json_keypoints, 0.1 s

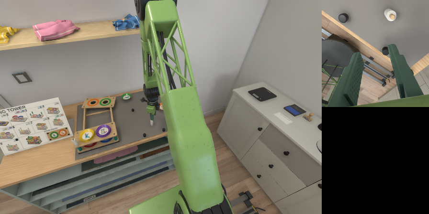R 671 -61 153, 0 0 -100, 77 -63 0, 40. Base. Camera 16 163 921, 66 -28 -69, -39 -92 0
{"arm": {"points": [671.4, -61.2, 273.2, 648.0, -42.5, 153.2, 694.4, -80.3, 153.2]}, "base": [0.0, 0.0, 0.000]}

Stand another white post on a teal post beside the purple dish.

{"arm": {"points": [656.7, -108.3, 266.2, 636.2, -86.4, 146.2, 676.9, -130.4, 146.2]}, "base": [0.0, 0.1, 0.000]}
